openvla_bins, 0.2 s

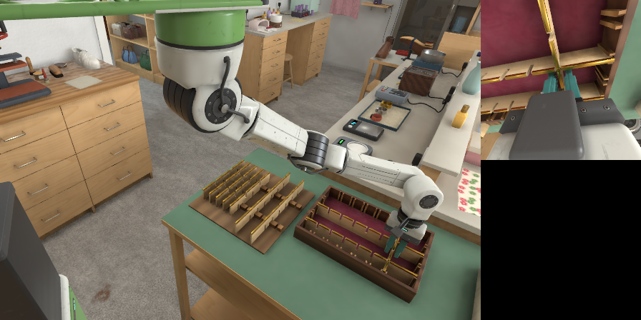R 471 278 930, -9 84 54, 79 39 -47, 18. Base. Camera 1616, 4 -81 -59

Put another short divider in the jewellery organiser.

128 128 128 128 128 128 48 128 128 128
